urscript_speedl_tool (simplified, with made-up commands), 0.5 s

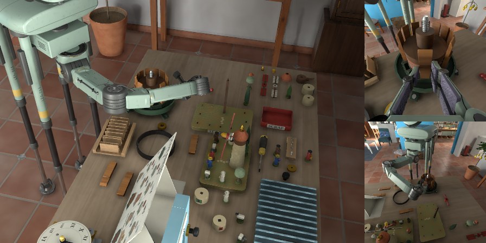R -51 1136 1485, -61 56 56, 68 0 74, 27. Base. Camera 1251, 1 66 75, 100 -2 0

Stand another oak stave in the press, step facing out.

speedl(in_tool([0.000, 0.000, 0.000, 0.00, 0.00, 0.00]), a=5)
rq_move(166)
set_base([0.000, 0.000, 0.000])
